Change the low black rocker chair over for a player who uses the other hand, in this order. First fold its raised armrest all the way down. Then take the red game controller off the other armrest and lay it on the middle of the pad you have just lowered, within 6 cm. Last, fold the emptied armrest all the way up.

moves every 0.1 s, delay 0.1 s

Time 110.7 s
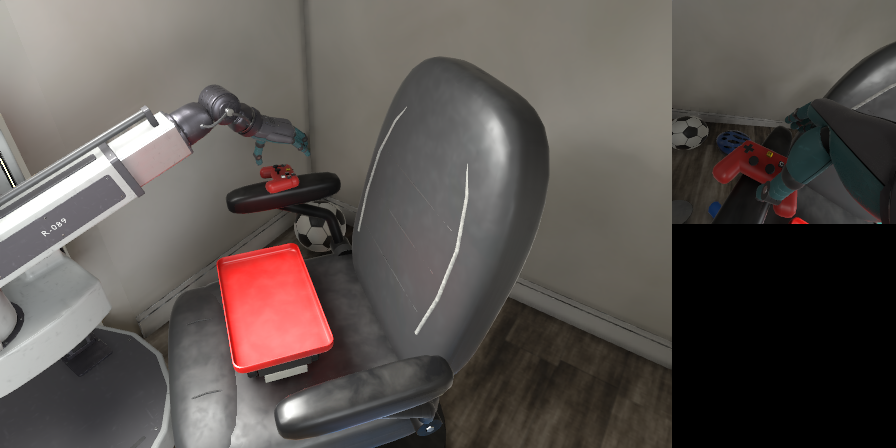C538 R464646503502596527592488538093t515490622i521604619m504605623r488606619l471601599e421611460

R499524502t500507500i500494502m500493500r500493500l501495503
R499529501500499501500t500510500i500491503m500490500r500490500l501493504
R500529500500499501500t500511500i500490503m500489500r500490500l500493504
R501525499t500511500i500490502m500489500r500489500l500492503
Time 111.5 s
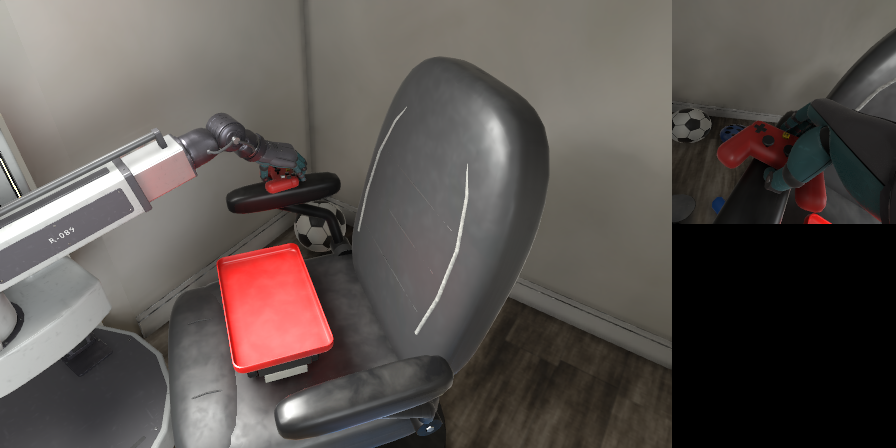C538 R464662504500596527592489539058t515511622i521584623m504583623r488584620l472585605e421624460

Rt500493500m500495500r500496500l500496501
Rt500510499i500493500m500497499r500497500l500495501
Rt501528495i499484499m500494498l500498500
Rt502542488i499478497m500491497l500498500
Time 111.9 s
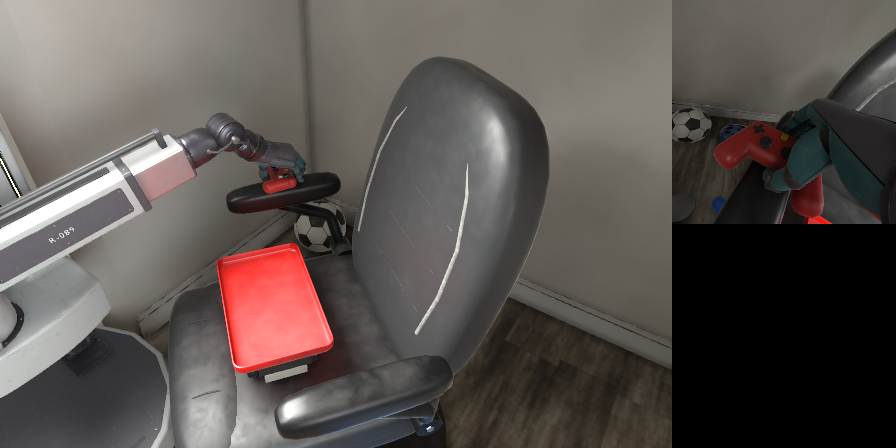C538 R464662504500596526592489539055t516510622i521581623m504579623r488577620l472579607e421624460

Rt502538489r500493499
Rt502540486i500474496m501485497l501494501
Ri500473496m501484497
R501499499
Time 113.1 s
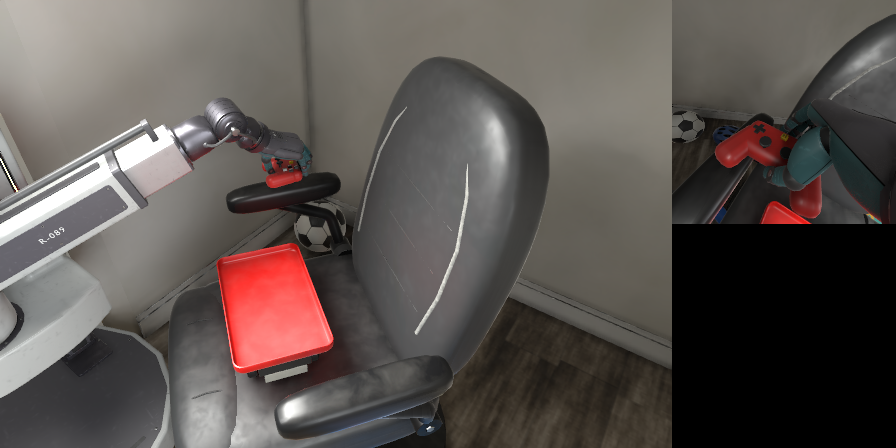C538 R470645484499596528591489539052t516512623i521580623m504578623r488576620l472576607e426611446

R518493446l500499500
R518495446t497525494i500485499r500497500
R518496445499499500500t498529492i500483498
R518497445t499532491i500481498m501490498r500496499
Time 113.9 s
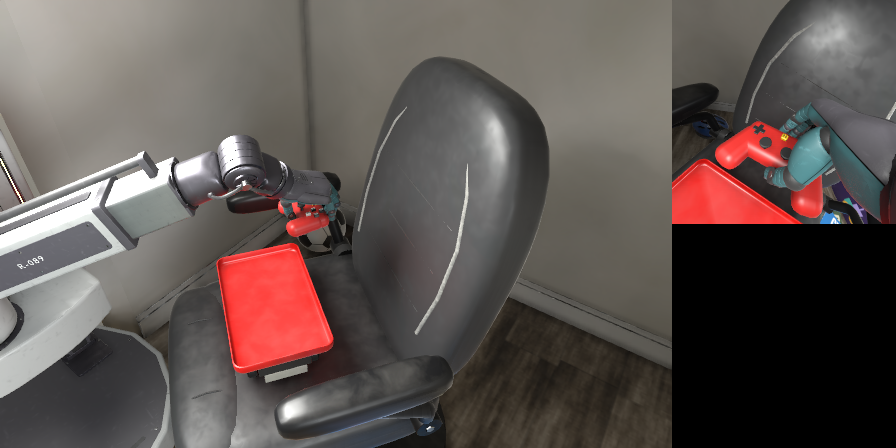C538 R486641436499596528591489541052t515511623i521580623m504578623r487576619l472576607e439607406

R518500445t500536488i500479497m500488497
R518500445499499500500t501539487i499478497r501495499
R518501446
R518502446499500500500t501538487
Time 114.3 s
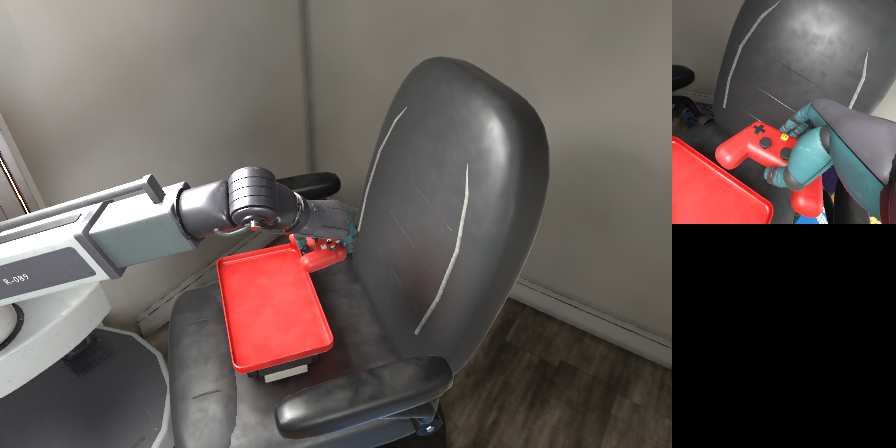C538 R494641412499596527590489542052t515512623i521580623m504578623r488576619l472576607e447606386

R517503446499500500500
R517504446t500536488i500479497m501488497l499498500
R518505446499500500500t500534489m501489497r500496500
R518507446499499499500t500533490i500480497l499499500
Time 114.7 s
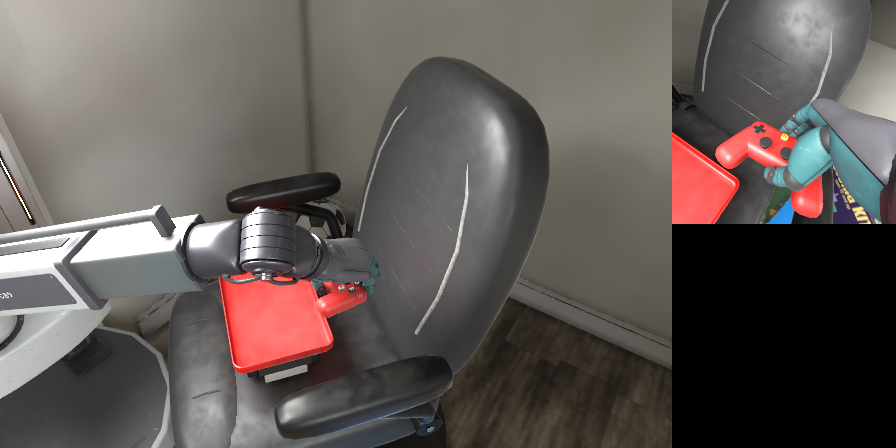C538 R502642388499596527590489543052t515512623i521580623m504578623r488576619l472576607e455606366

R517510446t500532491i500481498m501489498
R516514449499500500500t499531491
R514520457t499530492i500482498m501490498r500495499
R510525468499500500500t499529492i500482498
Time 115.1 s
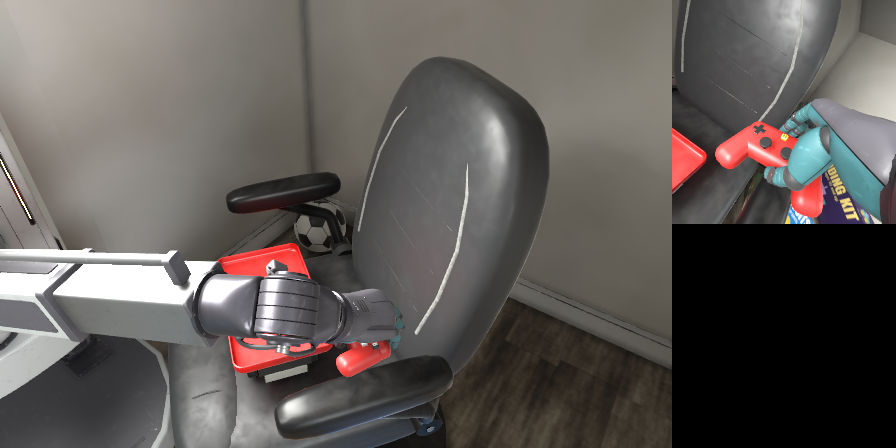C538 R510647365500597526589488544052t515512623i521580623m504578623r487576620l472576607e463610346

R505523482
R502518494
R500510500t500531491
Rt500533490i500480497m500489497
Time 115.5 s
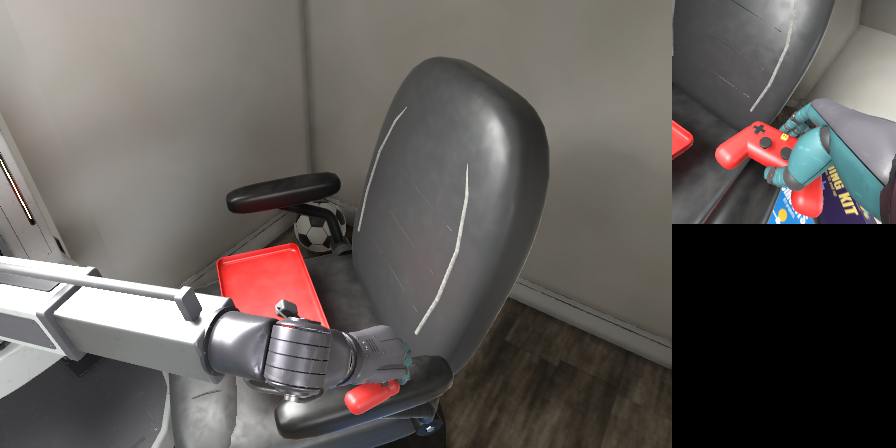C538 R512656359500597526589489544052t515512623i521580623m504578623r487576620l472576607e466618338

hold
Rt500534489
hold
Rt500532490i499481498
hold
R499500500
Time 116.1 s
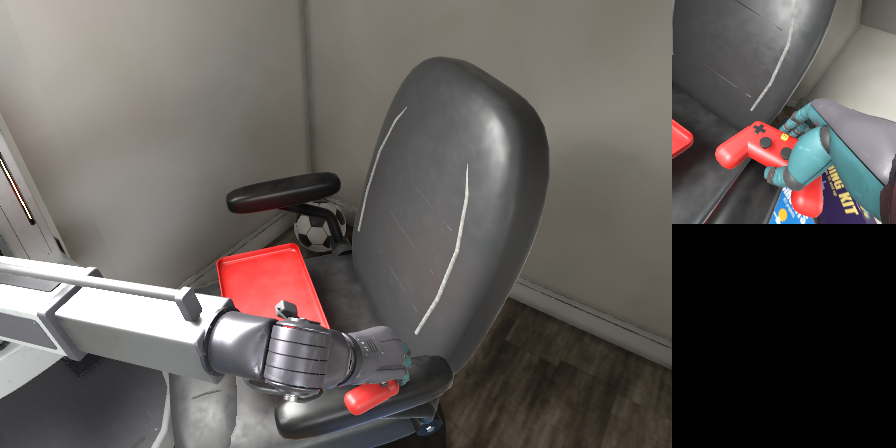C538 R512656359500597525589489544052t515512623i521580623m504578623r487576620l472576607e466618338

hold
hold
R500501499t500533490i500479498l500499501
hold
R499503500t500534489i500479497
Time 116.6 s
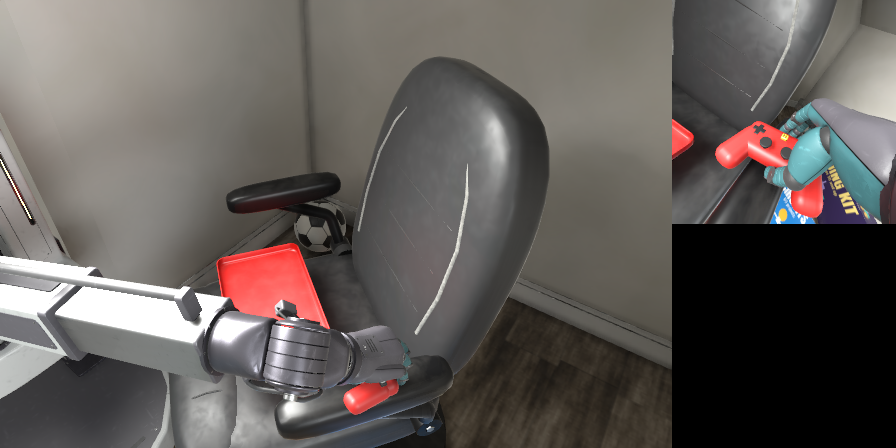C538 R512656359500597525589489544052t515512623i521580623m504578623r487576620l471577607e465618339

R498509501500501502500t500539486i500477496m501487497l501496500
R498512501500501503500t501541485i500476496r501495499l501498500
R499511500t500540486l501496500
R499507500t500538487i500478496l501498500
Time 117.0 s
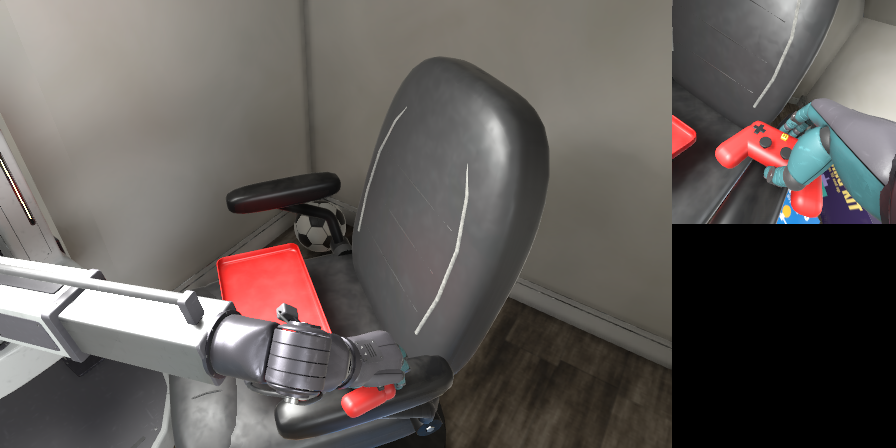C538 R511660360497597525590491543052t515512623i521580623m504578623r488576619l472576607e466621339

Rt500535489i500479497m500488498r500496500
Rt499532490i500481498m500489498l500499500
Rt499530491i499482498m500490498
Rt498527492i499483498m500491498
R500501499t499514497i500491499m500495499r500498500
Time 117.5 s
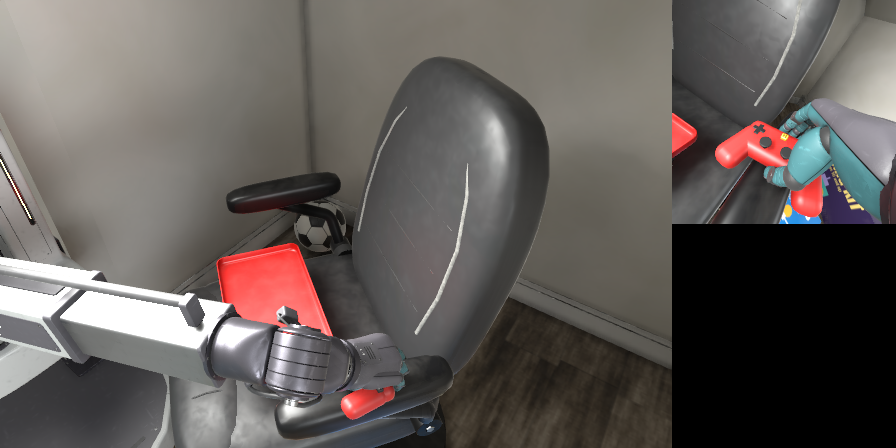C538 R511661360497597525590491543052t515512623i521580623m504578623r488577620l472576607e465622339

Rt501500500i501500500m501500500r501500500l501500500
Rt500499500i501500500m500501500r500501500l500501500
Ri500501500l500501500
Rt499500500m500501500r500502500l500501500
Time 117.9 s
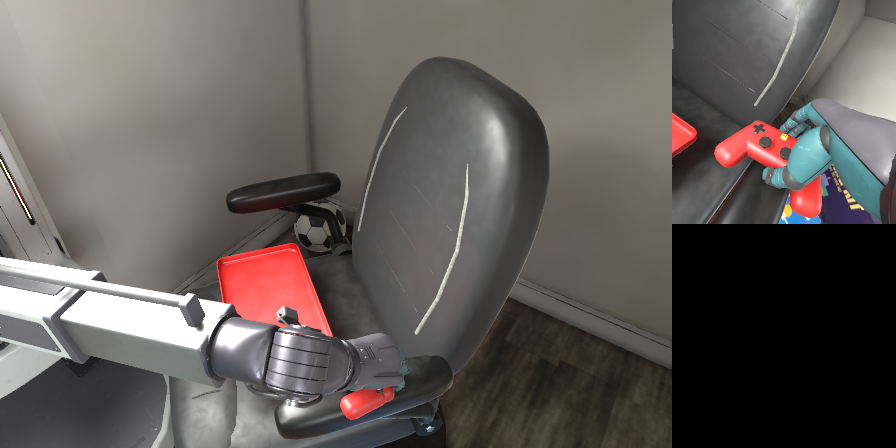C538 R511661360497597525590491543056t516510623i522582623m504579623r488577620l472576607e465622339

Rt499500500i500501500m500501500l500502500
Rt499496499i500505500m500505500r500505500l501504499
Rt499494499i500507500m500507500r500508500l500509498
Ri500509499m500509499r500511500l500512496
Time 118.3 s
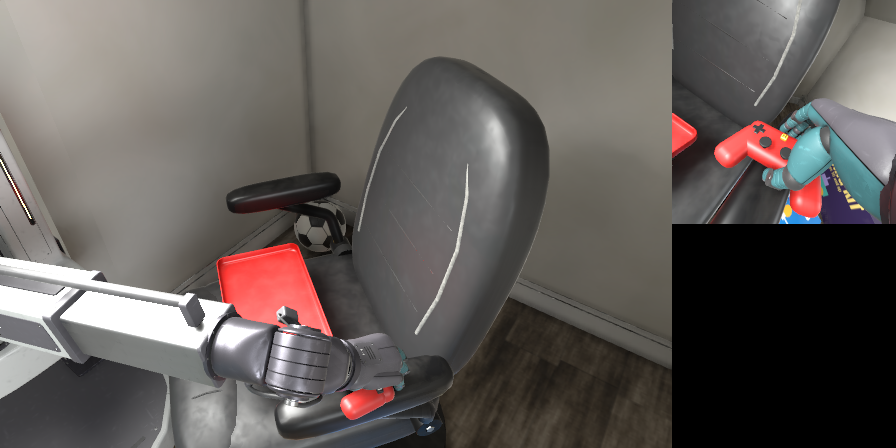C538 R511661360497597525590491543059t515508623i521584623m504581623r488580620l472579607e465622339

Rt500495499i500509498m500510499r500511499l500511496
Rt500495499i500508498m500509499r500510499l500509497
Rt500497500i500505499m500505500
Ri500501500r500503500
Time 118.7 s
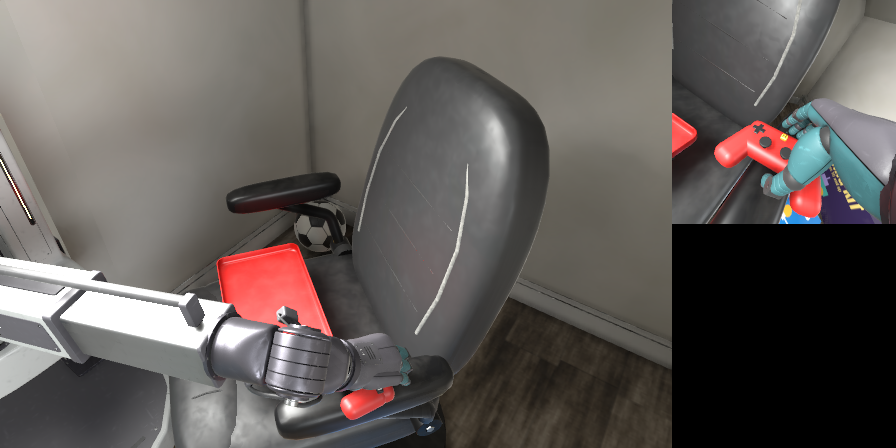C538 R511661360497597525590491543078t515501622i521595621m504593622r488593619l472592603e465622339

Ri500498500
Ri500498501
hold
hold
hold
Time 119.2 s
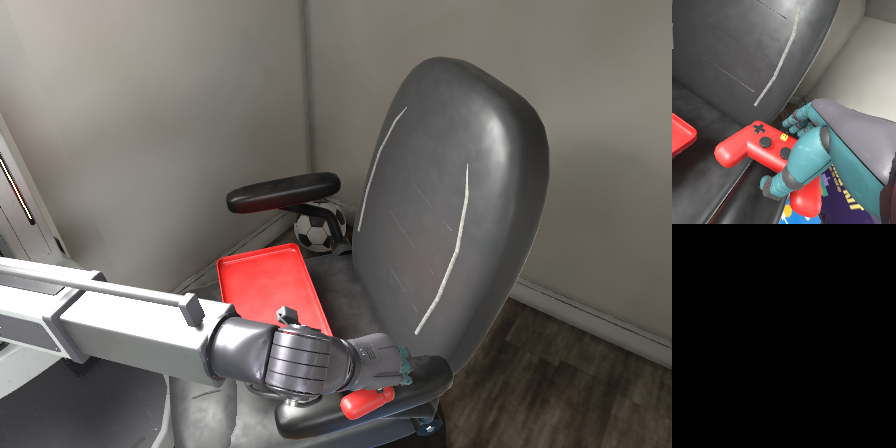C538 R511661360497597525590491543080t515500622i521595622m504595623r488596619l472595602e465622339

R500496500
R499486500
R498475502
R498466505500501499500
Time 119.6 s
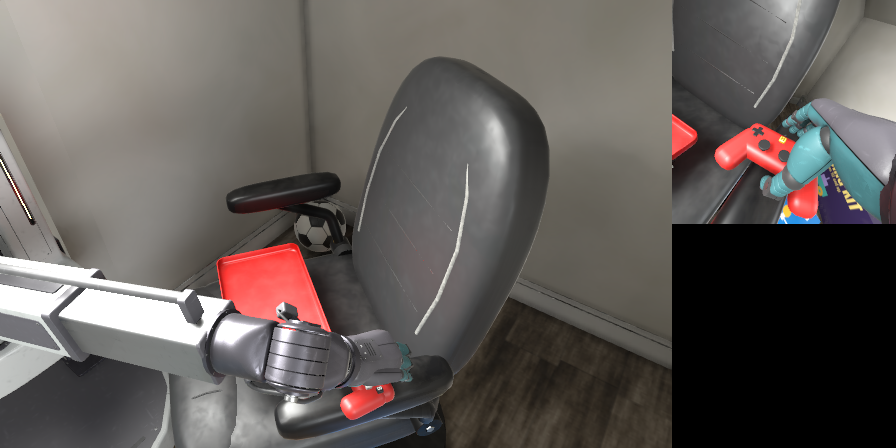C538 R511658360497597525590491543080t515500622i521595622m504595623r488596619l472595602e465619340

R497465512496505495500
R495470522490511490500
R493479529486514486500
R493488531485515484500
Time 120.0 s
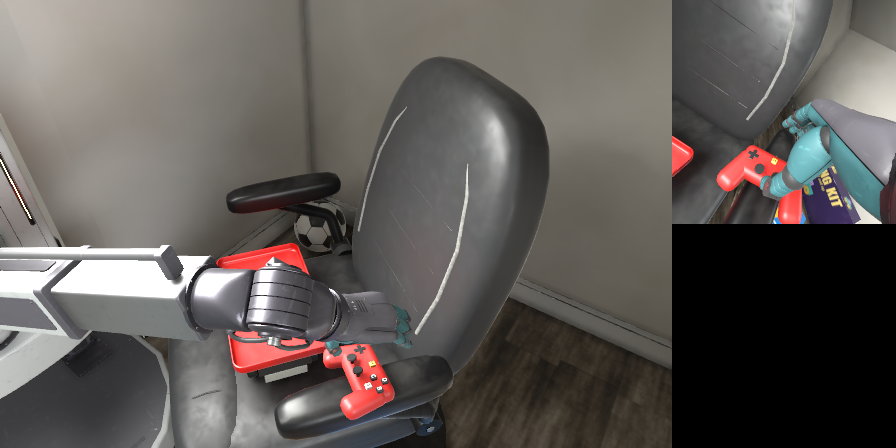C538 R510643366507598517592487536080t515500622i521595622m504595623r488596619l472595602e459607350

R492495531485515484500
R491499532485514484500
R491501532484514483500
R490503533485514483500
